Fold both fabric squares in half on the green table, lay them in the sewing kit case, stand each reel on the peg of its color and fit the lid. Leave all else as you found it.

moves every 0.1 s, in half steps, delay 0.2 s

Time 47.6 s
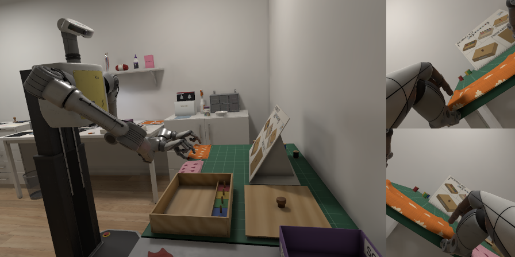C513 R486607563569571487570430486020t514525634i517576635m506547580r489543572e428560491 L496607612570570487431571514021t514475634i516424636m506453580r489457571e358585629

R496486501t500501501i499500501r500500501e494508497 L496486499t500496499i500505499
R498488498t500501501i499499501r500500501e494508497 L498488500t501484496i502517495m500500498r500500498
Rt501505500e492508497 Lt500499500i500502500m500500501r500499500
R502496498500500500500t501506500i500495500 L500496498500500502500t500500501i500500501m500500501r500500501
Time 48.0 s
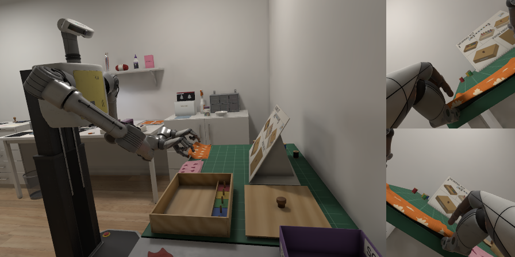C513 R486605563569571487570430486015t515529634i516573635m507546580r489543572e427561490 L496605612570570487431571514009t516468633i517433634m507453580r489457571e358584630

R502498498500500502500t501505500i500495500e492510497 L502498498501500504500t499503502i499497502r500500501
R502498498501500504500t501504500i501495500 L502498498501500504500t500499501i499502501
R500500498502500504500t501504500i501495500 L500498498501500504500t501497500i500503500
R500498498502500504500t501504500i501495500 L500498498501500504500t501495500i501505500
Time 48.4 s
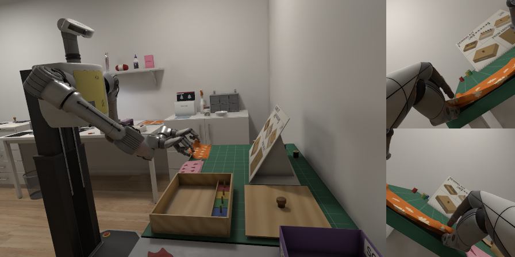C513 R487605563568572487571431486005t516535634i517567636m507547580r489543571e425563489 L496605612568572487429569514008t516467634i517433635m507453580r489456571e359584632

R500498498501500504500t501504500i500495500 L500498498501500504500i501505500
R498496498501500504500t501504500i500495500 L498496498503500506500t500497500i500504500
R498496498501500504500t501504500i500495500 L498494498t500497500i500505500
R498496498501500506500t501504500i501494500 L498494498501500504500t500497500i500505500
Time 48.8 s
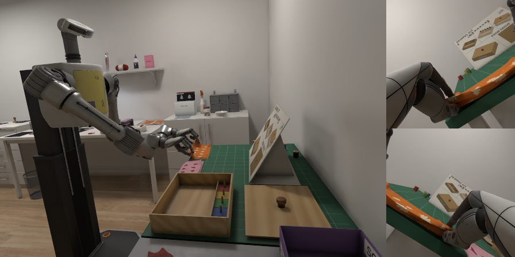C513 R487605563566574487573433486000t517540634i517561636m507547581r489543571e426563488 L496605612566574487427567514001t516463634i518439636m507453580r489456571e360583634

R496492499503500506500t501504500i501494499 L498490498501500506500t501497500i501505500
R494476501503500510500t501505500i501494499 L496474501502500512500t501496500i501505499
R494460501504500516500t501507499i501494498e523478489 L494460501504500516500i501505499
R494452499502500518500t501508499e527472489 L492454499504500518500t501496500i501505498
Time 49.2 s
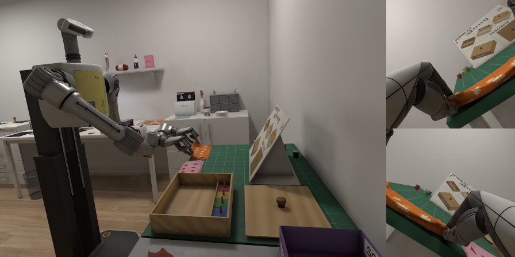C513 R486603563561578488577437485000t517542635i518558636m506547581r489543571e426563487 L496603612562578488424563515000t517460634i518444636m507453580r489456571e361580639

R494456499502500516500t502519494i503483494m500500498r500500499e519480490 L492456499504500516500t501495500
R494472499501500510500t505535484i506468484m500500496r500500497 L494472499501500510500t501496500i500503499
Rt507547475i509457474r500500497 L496488499501500504500t502483494i503517494m500500498r500500498
Rt506546475m500500497r500500497 Lt504469485i506532484m500500496r500500497
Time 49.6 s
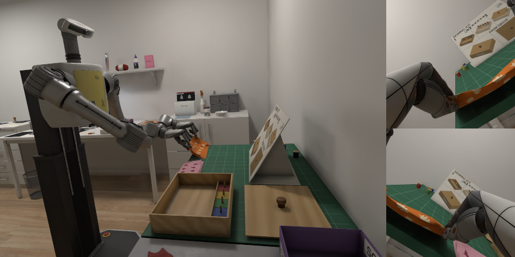C513 R485595564552585490583447484000t517542636i519556636m506547578r489544570e431559485 L495595613553584490417554516000t517459635i518443636m507453580r489456571e365573651

Rt507546475m500500497r500500497 Lt506459477i507542474r500500497
Rt507546475m500500497r500500497 Lt505459477m500500497r500500497
Rt507546475m500500497r500500497 Lt505459477m500500497r500500497
Rt507546475m500500497r500501497 Lt506459478m500500497r500500497
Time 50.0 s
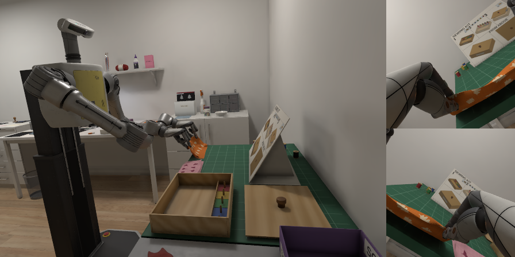C513 R485595564552585490583447484000t517542636i518556636m507547574r489544566e431559485 L494595612553585490417553516000t517458635i519444636m507453576r489456568e365572651

R498500500t507546475m500500497r500501497 Lt506459478m500500497r500499497
Rt507546475m500500497r500501497 Lt506459478m500500497r500499497
Rt507546475m500501497 Lt506459478m500500497r500499497
Rt507546475r500501498 Lt506459478m500500497r500499497
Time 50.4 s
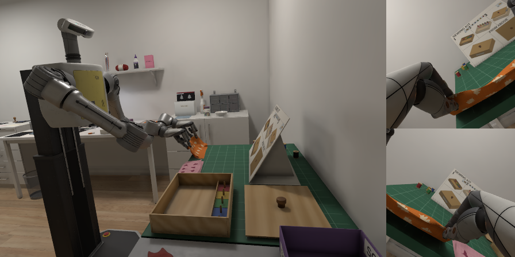C513 R485595564552585490583447484000t517542636i518556636m507547570r489545562e430559485 L494595613553584490417553516000t517458635i519444636m507453572r489455564e365572651

Rt507546475m500501498 Lt506459478m500500497
R498490496503500506500t507546475r499502499e508490497 L498490498501500506500t506459478m500499498r500499498
R498476496504500514500t507546475e523474491 L496476499504500514500t506459478m500499498r500499499
R495460495505500524500t507546475e533460490 L496460497505500524500t506459478m500499499
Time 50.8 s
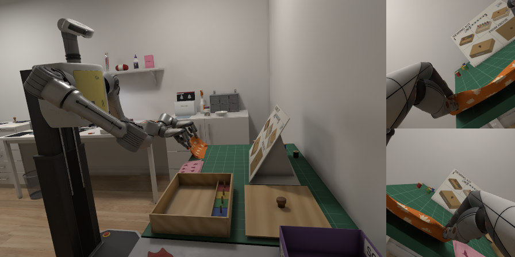C513 R485595564551586490584448484000t517542636i518556636m507548568r489546560e431558485 L494595612551585490416552516000t517458635i519444636m507453569r489454561e366571652

R495448495506500531500t507545475e537452487 L493448495506500531500t506459478
R493442495506500535500t507545475e533456488 L493442495506500535500t506459478
R493442493507500537500t507545475e523470491 L493442493509500537500t506459478
R491442489507500537500t507545475e513480490 L490442487509500539500t506459478
